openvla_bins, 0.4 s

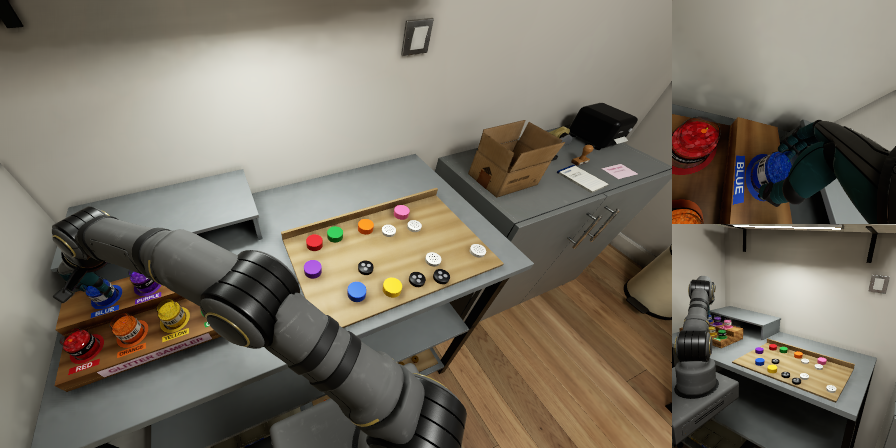R -481 130 615, 0 70 71, -95 -22 22, 45, tips 12 10 105, 18 67 106, 3 68 106. Base. Camera 1485, 0 -70 -71

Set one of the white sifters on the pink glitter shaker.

128 114 115 128 128 128 151 128 128 128 128 128 128 128 128 128 128 128 128
